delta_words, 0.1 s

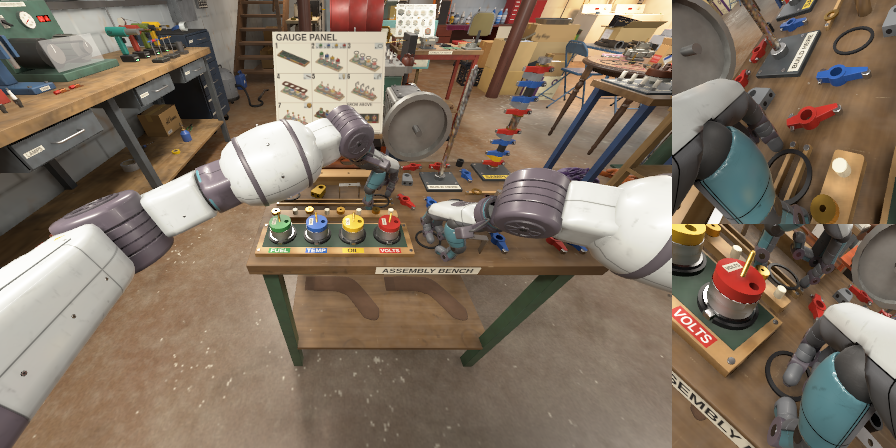R 242 448 398, 0 100 1, -25 -1 97, 5, tips 24 40 133, 27 77 135, 8 54 93. L 125 428 569, 1 100 0, -71 1 -71, 46, tips 21 -13 153, 21 -103 155, 9 -54 93. Base. Head 0 43. Camera 448, 0 68 73, 100 0 0

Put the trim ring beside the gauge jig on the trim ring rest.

R down 1 tipaway 0 close 2t500502500i500500500m500500501 L down 1 close 1t500500500i500501500m500500500 B500500500
